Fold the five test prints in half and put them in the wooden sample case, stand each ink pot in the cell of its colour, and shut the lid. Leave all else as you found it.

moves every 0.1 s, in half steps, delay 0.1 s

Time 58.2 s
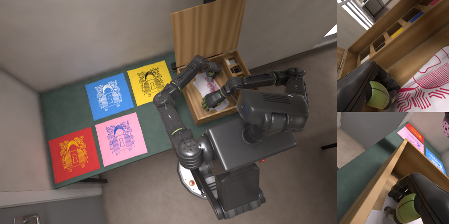C571 R560795360500600500406500466022t515528624i521566626m504565626r487566622l472568609e655745379 L565793409500600500406500466000t515460622i522451625m503456624r488453622l472451610e494743345

R501506498
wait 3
R499504498
Rt500499501
hold
hold
R501504498t499500500
hold
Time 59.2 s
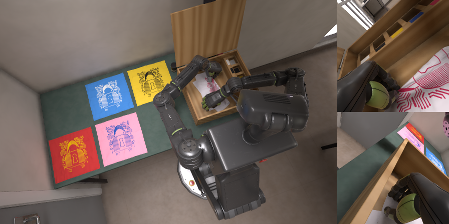C571 R560795360500600500406500466022t515529624i521566626m504565626r487566622l472568609e655745379 L565793409500600500406500466000t515460622i522451625m503456624r488453622l472451610e494743346

hold
Rt500505500i500494500m500494500r500495500l500494500
hold
Rt500505500i500494500m500494500r500495500l501494500
Rt500506500i500494500m500494500r500495500l501494500
Rt500506500i500494500m500494500r500495500l500494500
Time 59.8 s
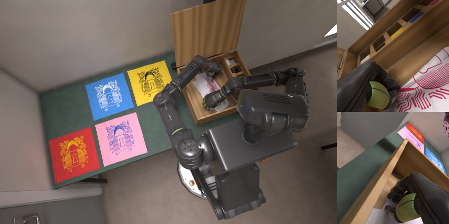C571 R560795360500600500406500466011t515532625i521559626m504558626r487560622l473561609e655745379 L565793409500600500406500466000t515460622i522451625m503456624r488453622l472451610e494743346

Rt500506500i500493500m500494500r500495500l500494500
Rt500507499i500493499m500494499r500494500l500494500
R499504498t500507500i500493499m500494500r500495500l500494500
Rt501506500i500494499m500494500r500494500l500494500
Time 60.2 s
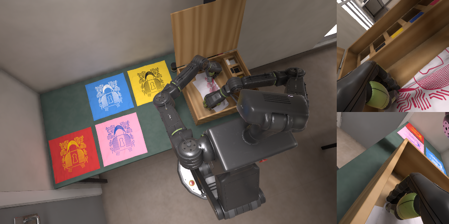C571 R560795360500600500406500466000t514538625i521551626m504551625r487553622l472553610e655745379 L565793409500600500406500466000t515460622i522451625m503456624r488453622l472451610e494743345

Rt501507498m500498499r500494500
Rt503522491i499487495m501494496
R501504498t505535483i498482491m501490494
Rt505538480i497480490m501489494
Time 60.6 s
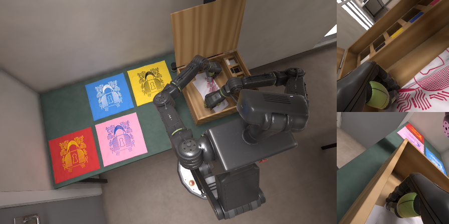C571 R560795360500600500406500466000t514541624i522548625m504549625r487547622l472549610e655745379 L565793409500600500406500466000t515460622i522451625m503456624r488453622l472451610e494743345

hold
R499502498m502490495
R499504498
Rm501489494
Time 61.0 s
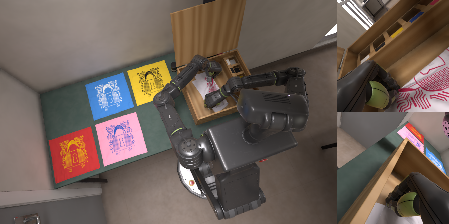C571 R560795360500600500406500466000t513543624i522548625m503549626r487547622l472549610e655745379 L565793409500600500406500466000t515460622i522451625m503456624r488453622l472451610e494743345

hold
Rt506534482
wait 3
R501506498
Rm503488494
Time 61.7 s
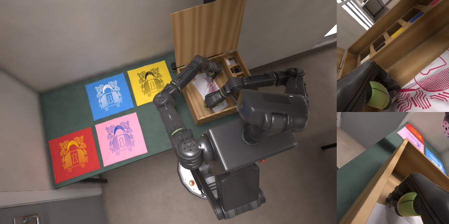C571 R560795360500600500406499466000t513545624i522548625m502549626r487547622l472549610e655745379 L565793409500600500406500466000t515460622i522451625m503456624r488453622l472451610e494743345

R501504498
hold
hold
hold
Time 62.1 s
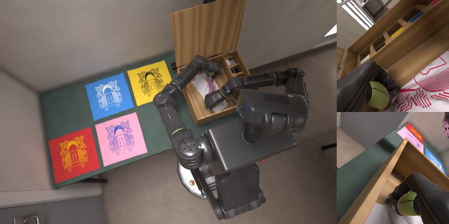C571 R560795360499600500406499466000t513547623i522547624m505550626r487547622l472549610e656745379 L565793409500600500406500466000t515460622i522451625m503456624r488453622l472451610e494743345

hold
R501500498
hold
R501496498
R503490497
R502484499
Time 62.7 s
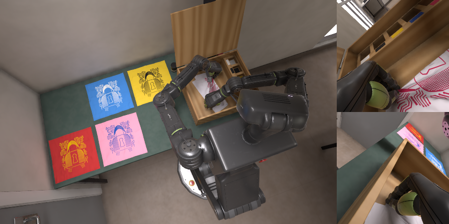C571 R560795360500600500406500466000t513548623i522547624m505550627r487547622l472549610e656745379 L565793409500600500406500466000t515460622i522451625m503456624r488453622l472451610e494743345

R502482499
R502482499
R501484498
R499488498
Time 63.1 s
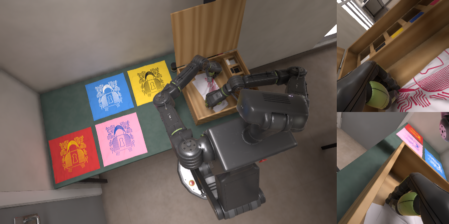C571 R561791360500600500406500466000t513548623i522547624m505550627r487547622l472549610e656743380 L565793409500600500406500466000t515460622i522451625m503456624r488453622l472451610e494743345

R499492498
hold
Rt502495502i499504501m499500498r500504500l500504500
R501498498
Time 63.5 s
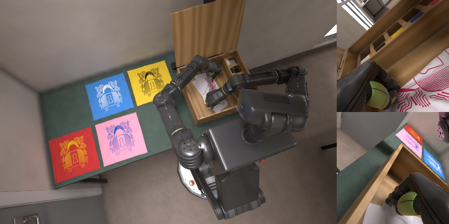C571 R561790360500600499406500466000t513548623i522547624m505550627r487547622l472549610e656743380 L565793409500600500406500466000t515460622i522451625m503456624r488453622l472451610e494743345

hold
Rt503506497i500494498m499496498
Rt502504498i500496499m499497499
Rt502498500i500499500m500499500
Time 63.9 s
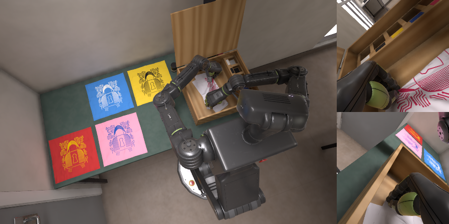C571 R561790360500600499406500466000t513548623i522551626m503552626r487551622l472553610e657743380 L565793409500600500406500466000t515460622i522451625m503456624r488453622l472451610e494743345

Rt501497501
Rt501497500i501500500m500500499
Ri501500500
hold
Rt501499500m500499500
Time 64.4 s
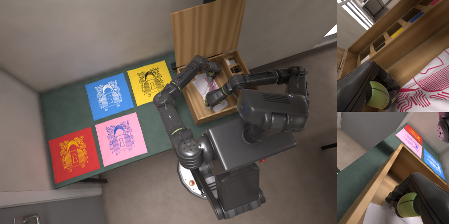C571 R561790360500600499406500466000t513545622i523550626m503552626r487551622l472553610e657743380 L565793409500600500406500466000t515460622i522451625m503456624r488453622l472451610e494743345

Rt501500500
R499496498i500501500
R501490498
R502484499
R507480498
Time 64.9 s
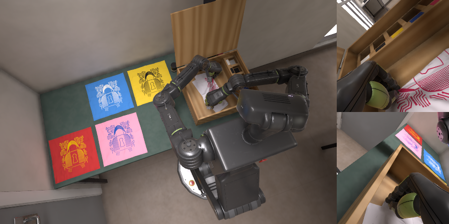C571 R561788360500600500406499466000t512545622i522548625m503551626r487551622l472553610e657742380 L565793409500600500406500466000t515460622i522451625m503456624r488453622l472451610e494743345

R511478499501498498500t501500500
R512474502t501500499i501503501
R512472502500498500500
R514474502500498500500
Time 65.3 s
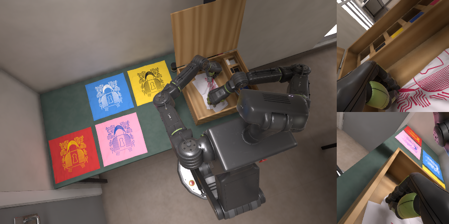C571 R564783361500600500406500465000t512545622i523549625m503551626r487551622l472553610e659739380 L565793409500600500406500466000t515460622i522451625m503456624r488453622l472451610e494743345

R516476503500496500500
R516476503502494501500
R517478505501494498500
R519478506501494498500
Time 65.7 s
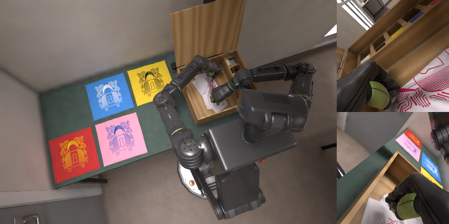C571 R568778362500600500408500462000t512544621i523549625m503551626r487551622l472553610e663735380 L565793409500600500406500466000t515460622i522451625m503456624r488453622l472451610e494743345

R520480508500494500500
R522480509500494500500
R525482508500494500500
R523484507500494500500
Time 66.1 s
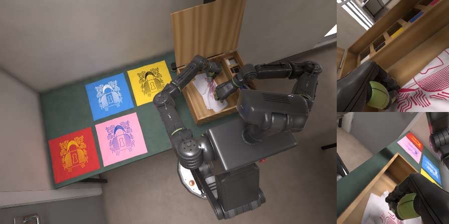C571 R573774364500600500410500457000t512544621i523549625m503551626r487551622l472553610e667731378 L565793409500600500406500466000t515460622i522451625m503456624r488453622l472451610e494743345

R522486509501492498500
R524488509501490498500m501499499
R524490509500490500500
R524492509500490500500
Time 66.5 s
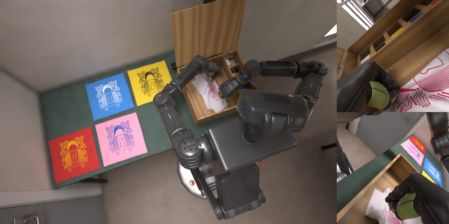C571 R578772366500600500412500452000t513544621i523549625m503551626r487551622l472553610e671729377 L565793409500600500406500466000t515460622i522451625m503456624r488453622l472451610e494743345

R524492509500490500500
R522494509500490500500
R517496505500492500500
R511496503501494498500
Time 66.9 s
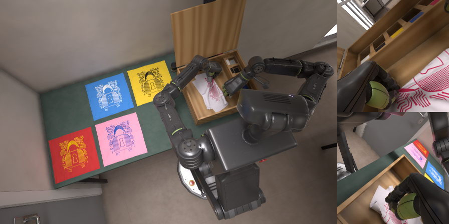C571 R584771368499600500416499445000t513544621i523549625m504551626r487551622l472553610e675727374 L565793409500600500406500466000t515460622i522451625m503456624r488453622l472451610e494743345

R508498502501496498500
hold
hold
hold
R492498493500502500500t500497500i501504501m500501500r500502500l500502500
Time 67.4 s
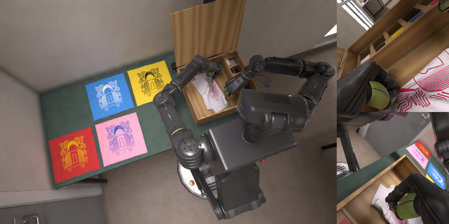C571 R585771369500600500417500444000t513544621i523549625m504551626r487551622l472553610e676727374 L565793409500600500406500466000t515460622i522451625m503456624r488453622l472451610e493743345

R482500490500504500500t500487502i502513503m499509501r500511501l500508501
R472502487502506499500t500476502i502523503m499522503r500516500l499518500
R465506485502510499500t500475501i500525501m500517500r500518500l500518500
R457510483501512498500t501484500i500518499m501512498
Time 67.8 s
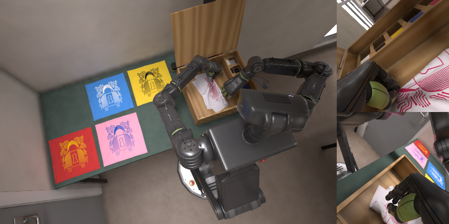C571 R580771368501600501415501447020t513529623i524563629m503565628r487563622l472565610e671729377 L565793409500600500406500466000t515460622i522451625m503456624r488453622l472451610e493743345

R453512482501512498500t501493500i499509498m501506498r500509499l501509499e459512523
R453514484502512499500i498503498
R455518484502512499500t501500501
R457522483500510500500r500501500
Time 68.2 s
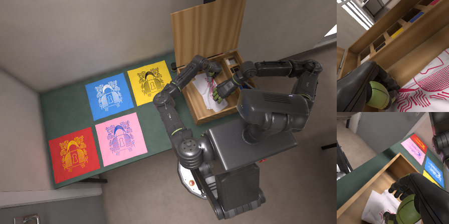C571 R571775365502600501411503455042t513517623i523575627m504574626r487574621l472577609e662732381 L565793409500600500406500466000t515460622i522451625m503456624r488453622l472451610e494743345

R459524483500508500500t501501501
R460530486502506501500
R462532486502506501500t501501500i499499499
R468532488t501501500
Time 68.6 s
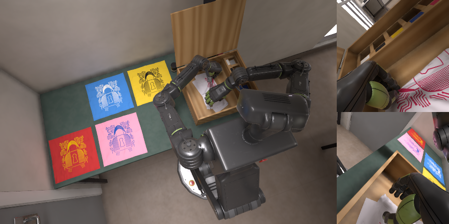C571 R563780362503600501408503460042t514518624i522575626m504574626r487575621l472577609e656737383 L565793409500600500406500466000t515460622i522451625m503456624r488453622l472451610e494743345

R473528492499504502500
R480522492499504502500
R487514494
R493506496
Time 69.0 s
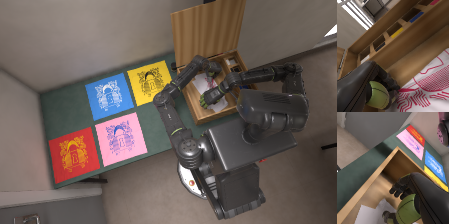C571 R557787360502600501407503463040t515519624i521574625m504574626r487575621l472577609e650742383 L565793409500600500406500466000t515460622i522451625m503456624r488453622l472451610e494743345

hold
hold
hold
R499502498
R497506497
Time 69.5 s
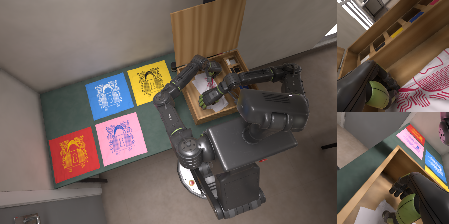C571 R556788360502600501407502463040t515519624i521574625m504574626r487575621l472577609e650743383 L565793409500600500406500466000t515460622i522451625m503456624r488453622l472451610e494743345

R497512497
R495516494
R495518494500502500500
R495518494
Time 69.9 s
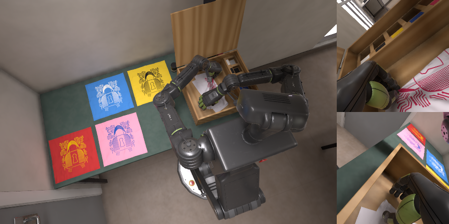C571 R555791360502600501407502463040t515519624i521574625m504574626r487575621l472577609e649745382 L565793409500600500406500466000t515460622i522451625m503456624r488453622l472451610e494743345

R495514494
R497508495
hold
hold
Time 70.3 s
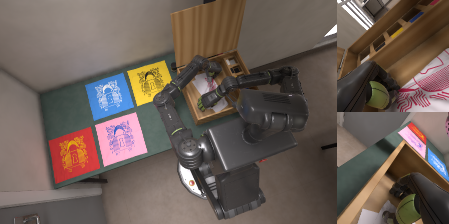C571 R555794359502600501407503464040t515519624i521574625m504574626r487575621l472577609e649746381 L565793409500600500406500466000t515460622i522451625m503456624r488453622l472451610e494743345

hold
R498500499
R498504499
R499506498
R499504496
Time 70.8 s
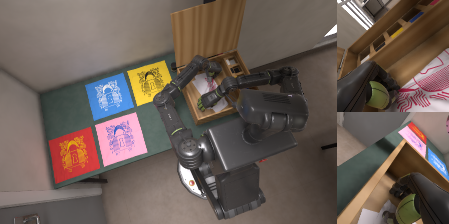C571 R555795360502600501407503464040t515519624i521574625m504574626r487575621l472577609e649746381 L565793409500600500406500466000t515460622i522451625m503456624r488453622l472451610e494743345

R501506498
R501506498
Rt500501500m500501500
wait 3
Ri501500501
hold
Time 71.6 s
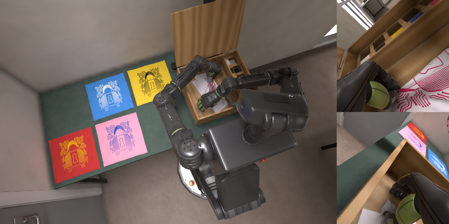C571 R555795360502600501407502464041t515519624i521574625m504574625r487575621l472577609e649746381 L565793409500600500406500466000t515460622i522451625m503456624r488453622l472451610e494743345

Rt500501500
hold
Rt500502500i500501500
hold
Ri500502500
Rt500505500i500495500m500495500r500495500l500495500
hold
R501504496m500495500l500495500
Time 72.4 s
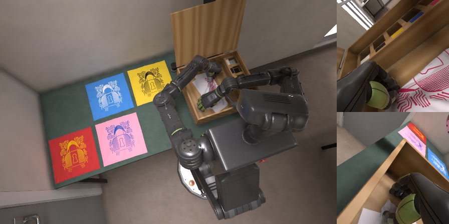C571 R555795360502600501407502464037t515521624i521573626m504572625r487572621l472575609e649746381 L565793409500600500406500466000t515460622i522451625m503456624r488453622l472451610e494743345

Rt500504500i500494500m500495500r500495500l500495500
Rt500504500i500494500m500495500l500495500
Rt500504500i500493500m500495500r500496500l500495500
Rt500504500i500492499m500495500r500495500l500495500
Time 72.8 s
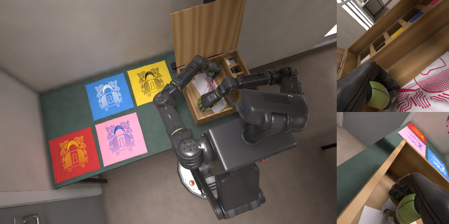C571 R554795359502600501407502464028t515525624i521569626m504566625r487567621l472568609e649746381 L565793409500600500406500466000t515460622i522451625m503456624r488453622l472451610e494743345

Rt500505500i500492499m500495500l500495500
Rt500505500i500493499m500495500r500495500l500495500
Rt500505500i500495500m500495500r500495500l500495500
Rt500505500i500496500m500495500r500495500l500495500
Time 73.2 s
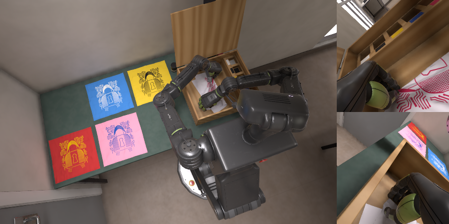C571 R555795360502600501407502464018t515528625i521561625m504561625r487562621l472563609e649746381 L565793409500600500406500466000t515460622i522451625m503456624r488453622l472451610e494743345

R499506498t501506500i500496500m500495500r500495500l500495500
Rt501507500i500495500m500495500r500495500l500495500
R499504498t501502500i500495500m500495500r500495500l501495500
R499504498500500500500i500495500m500494500r500495500l501495500
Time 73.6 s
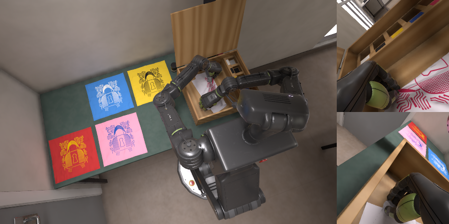C571 R555795360503600501407503464008t515532625i521555626m504554626r487555622l472556609e648746381 L565793409500600500406500466000t515460622i522451625m503456624r488453622l472451610e494743345

Ri500495500m500494500r500495500l500495500
Ri500495499m500495499r500495500l500495500
Rt500503499m500499499r500495500
Rt501517495i499493497m501497498
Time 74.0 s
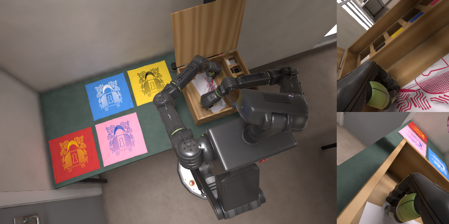C571 R555795360503600501407503464003t515531625i521550626m504548626r487550622l472551609e648746381 L565793409500600500406500466000t515460622i522451625m503456624r488453622l472451610e494743345

R501506496t503530489i498489495m501494497
Rt505536483i498484492m501491495
hold
R499504498
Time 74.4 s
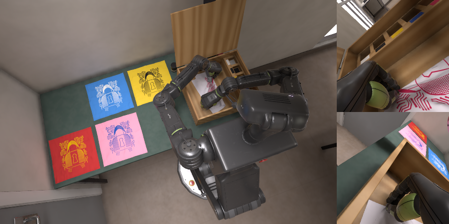C571 R555795360503600501407503464000t514536624i520549625m504548625r487547622l472549609e649746381 L565793409500600500406500466000t515460622i522451625m503456624r488453622l472451610e494743345

Ri499482491
hold
hold
R499506498t506534484m501490495
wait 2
R501504496t506533484i498481491m503490495
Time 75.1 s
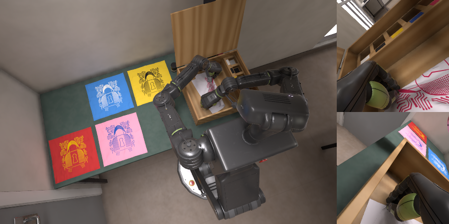C571 R555796360502600501407503464000t513539623i521549625m502548625r487547622l472549609e648747381 L565793409500600500406500466000t515460622i522451625m503456624r488453622l472451610e494743345

hold
hold
hold
R499506496t506533484i497481491
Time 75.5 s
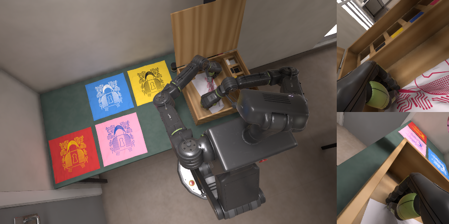C571 R555795360502600502407503464000t513540623i522548625m502548625r487547622l472549609e649746381 L565793409500600500406500466000t515460622i522451625m503456624r488453622l472451610e494743345

hold
Rt506533483
hold
hold
R501504498
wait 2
R501500498
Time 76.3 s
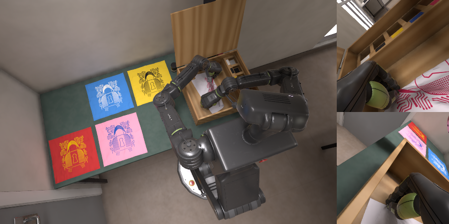C571 R555795360502600501407503464000t513540624i521545624m502548625r487547622l472549609e649746381 L565793409500600500406500466000t515460622i522451625m503456624r488453622l472451610e494743345

R504500499
R508496500
R510490501500498500500
R510486501
R512484502
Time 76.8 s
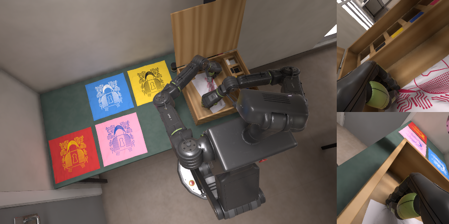C571 R557794360502600501407503463000t513540624i521545624m502549626r487547622l472549609e651745381 L565793409500600500406500466000t515460622i522451625m503456624r488453622l472451610e494743345

R513484504
R513484504501498498500
R513484504499498498500
R511484503498498499500
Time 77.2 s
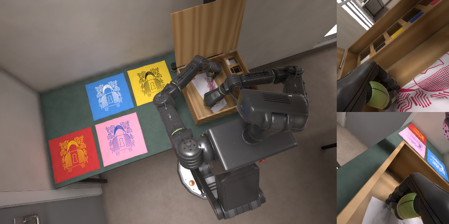C571 R560791361503600501407503462000t513541624i521545624m502549626r487547622l472549609e654742381 L565793409500600500406500466000t515460622i522451625m503456624r488453622l472451610e494743345

R511486503500498500500
R513486504500498500500
R515484507500496500500
R513484506
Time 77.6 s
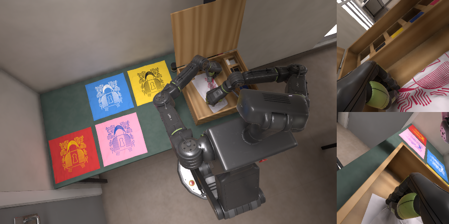C571 R562789363503600501408503461000t513541624i521545624m502549626r487547622l472549609e656741381 L565793409500600500406500466000t515460622i522451625m503456624r488453622l472451610e494743345

R513486506501496498500
R513488506
R510488507500498500500
R508490507500498500500
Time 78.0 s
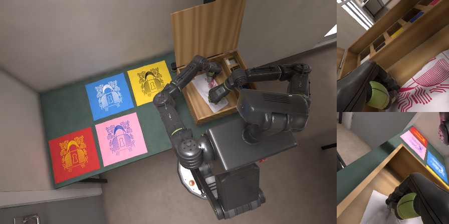C571 R565786364503600501409503458000t513541624i521545624m502549626r487547622l472549609e659738381 L565793409500600500406500466000t515460622i522451625m503456624r488453622l472451610e494743345

R507492504500498500500
R504494501
R502496499
hold
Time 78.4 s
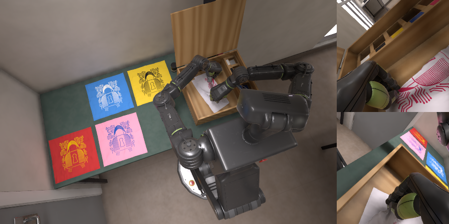C571 R567784366503600501410503457000t513541624i521545624m502549626r487547622l472549609e661737381 L565793409500600500406500466000t515460622i522451625m503456624r488453622l472451610e494743345

hold
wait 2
R501496498500498500500
R504494499
R508492500502498501500
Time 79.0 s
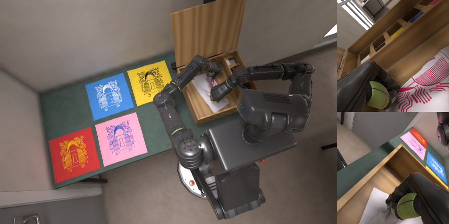C571 R568784366503600501410503457000t513541624i521545624m502549626r487547622l472549609e661736380 L565793409500600500406500466000t515460622i522451625m503456624r488453622l472451610e494743345

R513490500502496501500m503488494
R515488500500494500500
R516488503500494500500
R514488502500494500500
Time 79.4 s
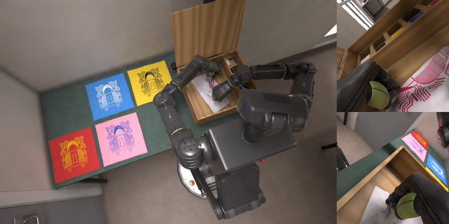C571 R570782366502600501411503454000t513541624i521545624m503549626r487547622l472549609e663735380 L565793409500600500406500466000t515460622i522451625m503456624r488453622l472451610e494743345

R512490502
R508492500500496500500
R506494500
hold
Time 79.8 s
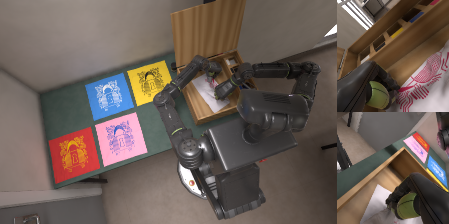C571 R573780367502600501413502451000t513541624i521545624m504550626r487547622l472549609e666733379 L565793409500600500406500466000t515460622i522451625m503456624r488453622l472451610e494743345

hold
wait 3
R499498496 Lt504475488i497514493m502504497r500499500l500498500
R497502495 Lt502489496i498502498m501495500r499491500l499494500
R494506492501498498500 Lt500506501i498488500m500484501r500487500l498482501
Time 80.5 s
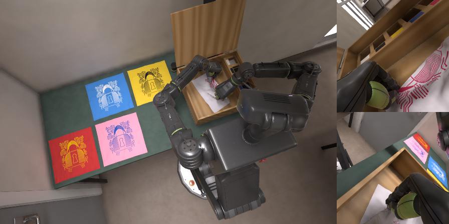C571 R574780367502600501413502451000t513541624i521545624m504550626r487547622l472549609e666733379 L565793409500600500406500466000t516460623i523451625m504456624r488452622l472451610e494743345

R492508491501496498500 Lt499513502i497484501m499481501r500486500l500486500
R492508491 Lt500516502i498483500m500483500r501492499l501489500
R491510489502498501500 Lt499511501i500490500m500490500r500492500l501494499
R491510489502496501500 Lt500503501i500497500l501495499
